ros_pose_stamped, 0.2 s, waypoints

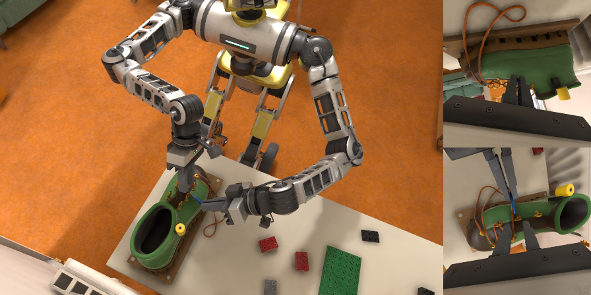R 536 54 156, 43 17 -89, 90 1 44, 24. L 553 122 120, 27 -81 -53, 90 1 44, 5. Base. Camera 793 255 862, -48 -20 -85, -43 90 3
right_pose: {position: {x: 0.5363, y: 0.0539, z: 0.1563}, orientation: {x: 0.668, y: 0.705, z: 0.216, w: 0.103}}
right_gripper: {position: 0.0237}
left_pose: {position: {x: 0.5527, y: 0.1222, z: 0.1205}, orientation: {x: 0.682, y: 0.547, z: -0.170, w: 0.455}}
left_gripper: {position: 0.0047}
base: {forward: 0.0000, left: 0.0000, turn_left: 0.000}

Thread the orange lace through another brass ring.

right_pose: {position: {x: 0.5401, y: 0.0481, z: 0.1512}, orientation: {x: 0.671, y: 0.702, z: 0.204, w: 0.124}}
left_pose: {position: {x: 0.5605, y: 0.1235, z: 0.1093}, orientation: {x: 0.677, y: 0.529, z: -0.181, w: 0.478}}
left_gripper: {position: 0.0000}
base: {forward: -0.0004, left: 0.0001, turn_left: 0.000}
